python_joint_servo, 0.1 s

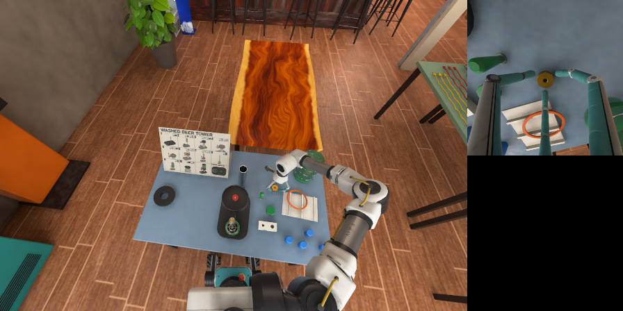R joints 98 48 -123 85 -85 59 -83, 557 -264 19, 0 0 -100, 48 -88 0, 51, tips 0 -31 200, 28 16 199, -28 16 200. Torso joints 303. Base. Camera 111 -10 1114, 53 0 -85, -2 -100 0
arm.servo_j([1.705, 0.831, -2.151, 1.489, -1.483, 1.038, -1.445])
arm.gripper.move(0.051)
arm.move_thumb(0.000, -0.031, 0.200)
arm.move_index(0.028, 0.016, 0.199)
arm.move_middle(-0.028, 0.016, 0.200)
torso.move(0.303)
base.move(0.000, 0.000, 0.000)

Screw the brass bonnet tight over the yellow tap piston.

arm.servo_j([1.696, 0.829, -2.151, 1.484, -1.486, 1.031, -1.445])
arm.gripper.move(0.031)
arm.move_thumb(0.000, -0.019, 0.200)
arm.move_index(0.018, 0.010, 0.199)
arm.move_middle(-0.017, 0.010, 0.200)
